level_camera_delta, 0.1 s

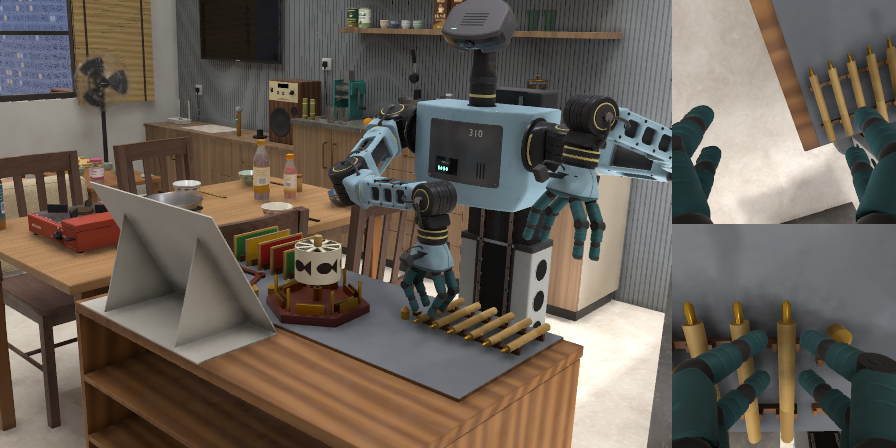R 196 541 1425, 0 100 0, -72 0 69, 24, tips 19 -20 131, 19 20 131, -19 20 131, -19 -20 131. L 390 352 1236, -16 98 -7, -44 -1 90, 107, tips 19 61 131, 19 -61 131, -19 -61 131, -19 61 131. Base. Camera 590, 0 25 97, 100 -2 0

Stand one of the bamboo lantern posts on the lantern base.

R498501501500500500501t500499500i500501500m500501500r500500500 L499500501500500500499t500501500i500500500m500500500r500501500 B500500500
